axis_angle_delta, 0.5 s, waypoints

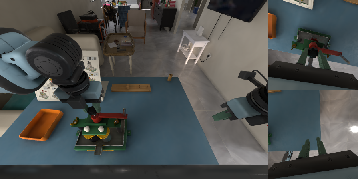R 340 -312 188, 18 4 -98, 16 -99 -1, 24. L 364 153 202, 1 1 -100, 1 -100 -1, 34. Base. Head 0 48. Camera 184 0 509, 67 0 -74, 0 -100 0

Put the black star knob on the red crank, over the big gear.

right position: 0.0 0.0 0.0
left position: 0.0 0.0 -0.9; gripper: 0.0
base: 0.0 0.0 0.0
